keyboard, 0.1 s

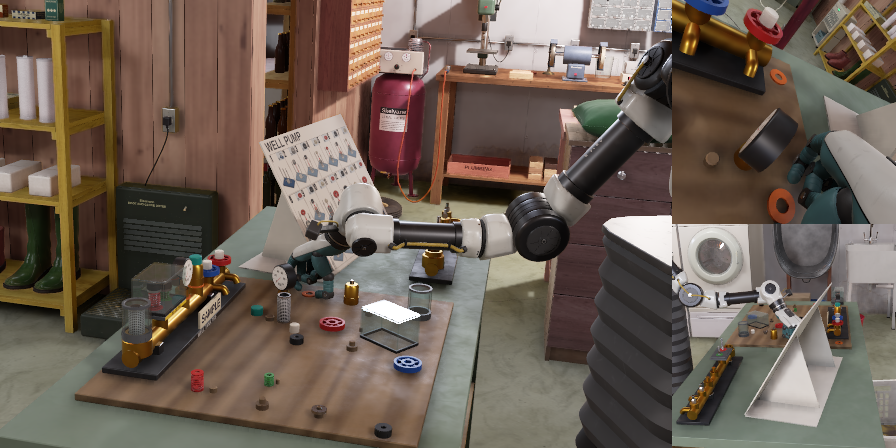R -25 595 1539, 0 100 0, -74 0 68, 24, tips 17 20 106, 17 73 107, 6 44 74, -10 40 66, -21 39 60. Base. Camera 1482, 1 28 96, 100 -4 0

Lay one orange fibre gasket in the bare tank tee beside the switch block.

-
